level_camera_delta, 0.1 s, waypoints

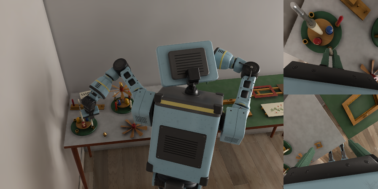R 348 1146 1466, 0 100 0, 95 0 -31, 110. L -388 1359 1327, -11 97 24, 92 1 38, 11. Base. Camera 1462, -2 65 76, 100 3 0

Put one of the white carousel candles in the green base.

R501500501 L500520500500500500497 B500500500
